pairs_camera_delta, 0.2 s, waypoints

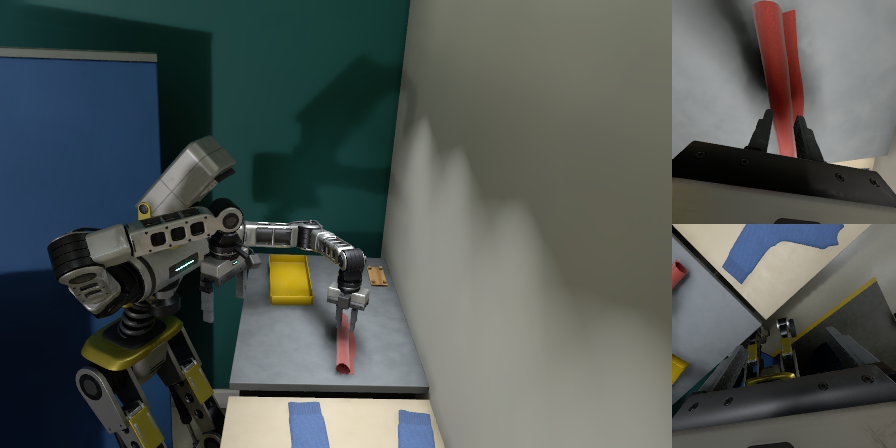R -243 176 1221, -8 93 37, -41 31 -86, 110. L 28 292 1609, -7 93 36, 94 19 -30, 30. Base. Camera 930, 8 -93 -37

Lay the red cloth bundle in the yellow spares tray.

R: position x=+0 y=+0 z=+0 | L: position x=-24 y=+0 z=-2 rotation rx=+0.4 ry=-5.5 rz=-2.1 | base forward=+0 left=+0 turn_left=+0.0
